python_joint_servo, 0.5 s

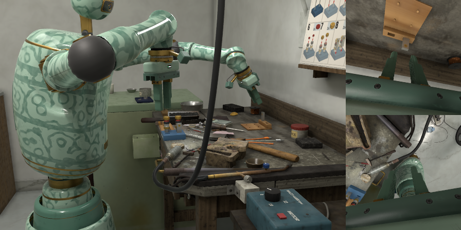R joints 120 65 -83 131 -116 126 55, 386 -259 197, 1 -1 -100, -51 -86 0, 32. L joints 112 23 -108 56 -120 75 -148, 760 237 114, 47 13 -87, -24 97 1, 26. Torso joints 217. Base. Camera 431 -1193 376, -2 98 -22, 100 1 -2
right.servo_j([2.090, 1.126, -1.454, 2.295, -2.021, 2.206, 0.964])
right.gripper.move(0.032)
left.servo_j([1.951, 0.393, -1.878, 0.981, -2.095, 1.302, -2.590])
left.gripper.move(0.026)
torso.move(0.217)
base.move(0.000, 0.000, 0.000)

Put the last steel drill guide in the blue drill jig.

left.servo_j([1.875, 0.354, -1.829, 0.794, -2.013, 1.200, -2.801])
left.gripper.move(0.027)
